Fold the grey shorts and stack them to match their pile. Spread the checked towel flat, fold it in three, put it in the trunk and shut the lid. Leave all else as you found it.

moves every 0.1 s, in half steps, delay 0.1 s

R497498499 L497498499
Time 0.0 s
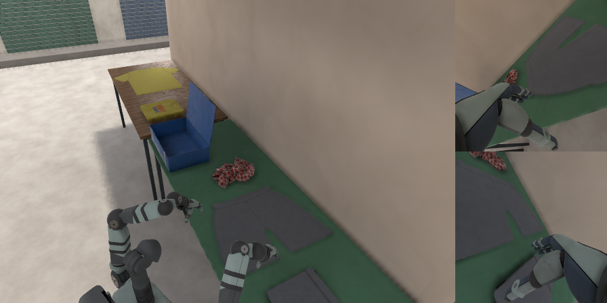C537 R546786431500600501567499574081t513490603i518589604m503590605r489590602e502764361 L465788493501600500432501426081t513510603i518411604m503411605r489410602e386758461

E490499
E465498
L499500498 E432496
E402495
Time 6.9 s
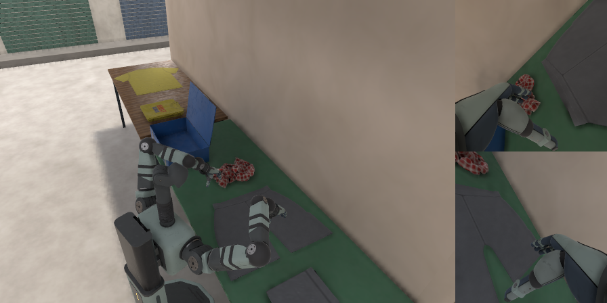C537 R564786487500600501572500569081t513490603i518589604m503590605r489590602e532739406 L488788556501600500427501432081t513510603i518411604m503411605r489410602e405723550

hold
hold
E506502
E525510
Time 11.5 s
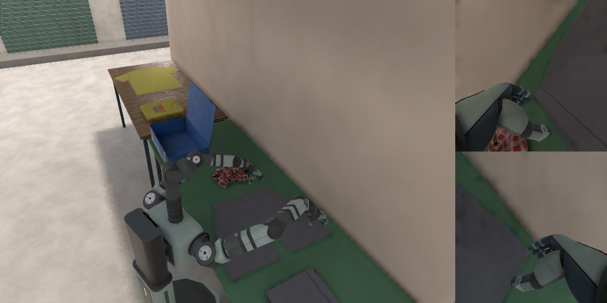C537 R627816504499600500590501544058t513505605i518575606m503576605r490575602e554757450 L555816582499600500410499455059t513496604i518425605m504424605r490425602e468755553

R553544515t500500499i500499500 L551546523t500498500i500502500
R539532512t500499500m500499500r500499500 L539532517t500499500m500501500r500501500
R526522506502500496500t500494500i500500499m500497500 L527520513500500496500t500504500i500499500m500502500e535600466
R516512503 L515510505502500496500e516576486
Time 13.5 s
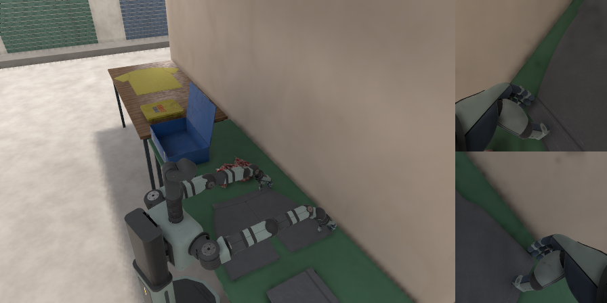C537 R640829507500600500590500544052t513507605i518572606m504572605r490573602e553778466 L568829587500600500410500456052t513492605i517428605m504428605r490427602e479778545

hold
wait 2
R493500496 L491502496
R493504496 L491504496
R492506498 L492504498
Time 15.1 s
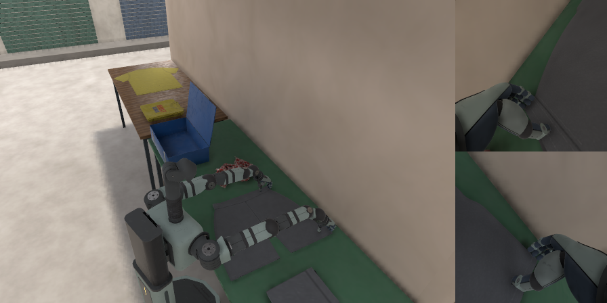C537 R640831507500600500590500544052t513507605i518572606m504572605r490573602e553778465 L568831587500600500410500456052t513492605i517428605m504428605r490427602e479779545

hold
R492498498
hold
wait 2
R491502496 L492502498
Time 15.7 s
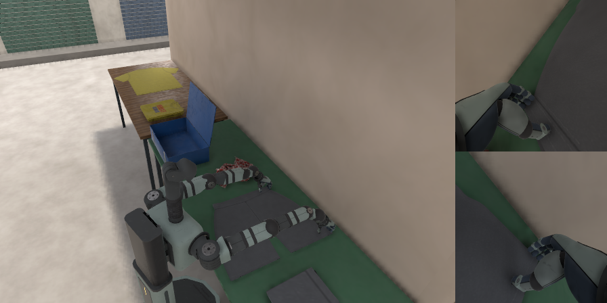C537 R640832507500600500590500544052t513507605i518572606m504572605r490573602e553778465 L568832587500600500410500456052t513492605i517428605m504428605r490427602e479778545

R489504495 L492506498
L492506498
hold
hold
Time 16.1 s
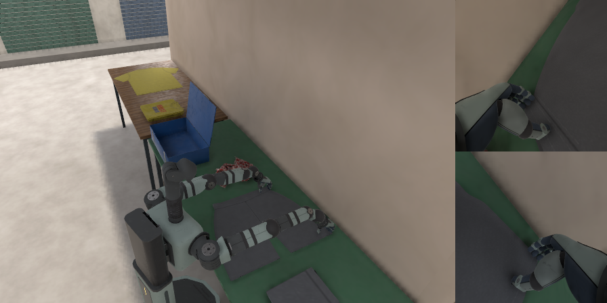C537 R640833507500600500590500544052t513507605i518572606m504572605r490573602e554777464 L568833587500600500410500456052t513492605i518428605m504428605r490427602e479779545

Lt499501500
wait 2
R494500499 L493502497
R494502499 L493504497t499501499
R492502498
Lm499500500
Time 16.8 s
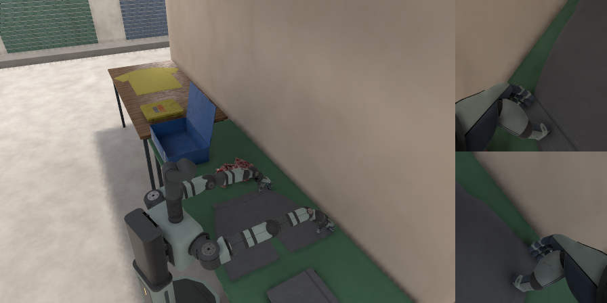C537 R640833507500600500590500544052t513507605i518572606m504572605r490573602e554777464 L568833587500600500410500456052t513493604i517429605m504428605r490427602e479780545

R495498497
hold
L492502498m500500501
Lt500501501i501499500
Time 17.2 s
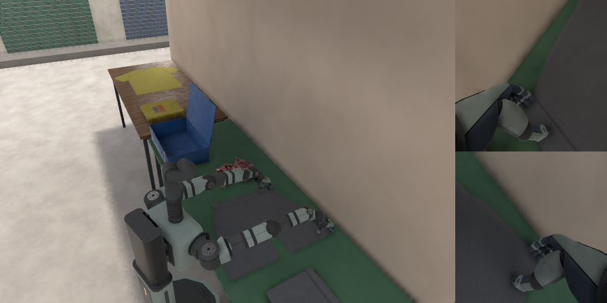C537 R640833507500600500590500544052t513507605i518572606m504572605r490573602e554778464 L568833587500600500410500456052t512493604i517429605m503428605r490427602e479780545

hold
hold
R492502498
R492504498 Lt501500500
Lt501500500
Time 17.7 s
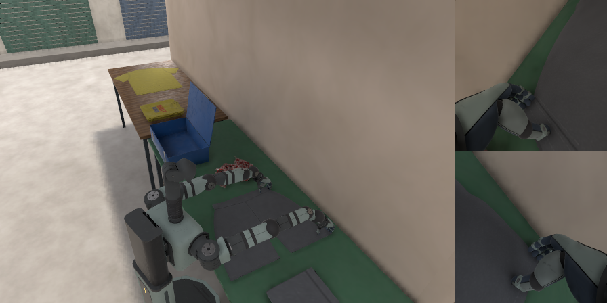C537 R640833507500600500590500544052t513507605i518572606m503572605r490573602e554777464 L568833587500600500410500456052t512493605i518428605m503429605r490427602e479780545

Lt500500499
Lt500501500
Lt500501500
Rt500501500i500499500m500498500r500498500 Lt500498500i500502500m500502500r500502500
Rt500504500m500499500r500496500 Lt500495500r500505500
Rt501512499i500494500m500496500r500494500 Lt501488499i499506500m500503499r500506500
Rt501520497i500489499m500494499 Lt501481498i499510499m500506499r500505500
Rt502525495i500486498m500492499r500496500 Lt501481497i499511499m500507499r500505500
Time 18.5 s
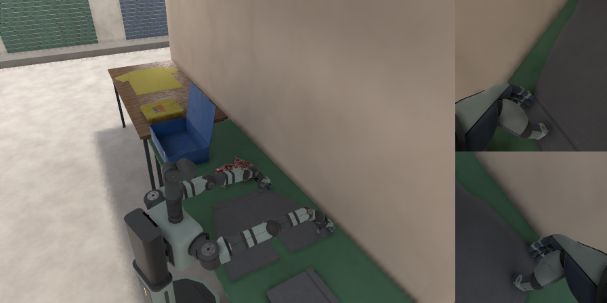C537 R639833507500600500590500544048t513510604i517570606m503571605r490569602e554777464 L568833587500600500410500456047t513490604i518430605m503430605r490432602e479780545

Rt501517496i500488498m500492499r500494500 Lt500488498i500509499m500506500r500505500
Rt500507499i500493499m500494500r500494500 Lt500495499m500505500r500506500
Rt499497501i500499500m500498500r500497500 Lt500502501i500502500m500502501r500503500
Rt499488503i500505501m500503501r500502500 L492502498t499509502i500497501m500498501r500498500
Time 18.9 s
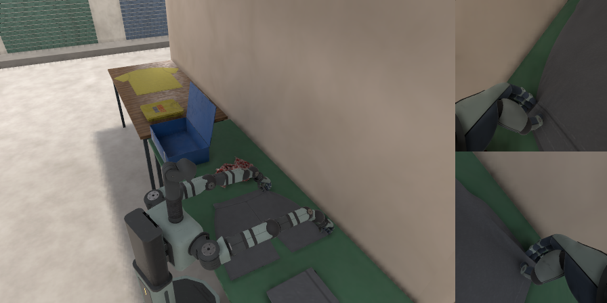C537 R640834507500600500590500544015t514531601i517557604m504561604r490562602e554777464 L568833587500600500410500456023t513474602i517440604m503437604r490438602e479780545

Rt499483503i500508501m500505501r500504500 Lt499512502i500495501m500496501r500495500
Rt499484502i500508501m500505501r500504500 Lt499512502i500495501
Rt499487501i500507501m500505501 Lt500510500i500495500
R495502497t499490501i500505501 Lt500508500m500497501
